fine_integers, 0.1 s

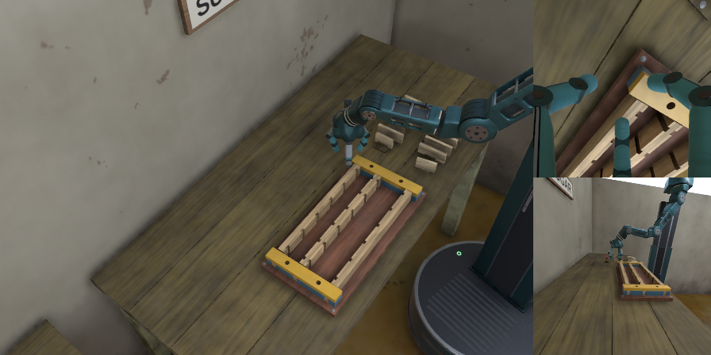R 337 -450 89, -5 0 -100, -32 95 2, 62, tips 0 -39 153, 34 20 153, -34 20 153. Base. Camera 1109 301 1260, -34 -55 -77, -80 60 -7
33747,-45030,8853,5013,-30546,-162,6166,0,-3881,15272,3416,1972,15282,-3389,1957,15258,0,0,0

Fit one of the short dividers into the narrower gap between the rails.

31913,-45104,9043,4036,-30732,-149,4633,0,-2869,15272,2556,1467,15282,-2534,1504,15258,7,0,2
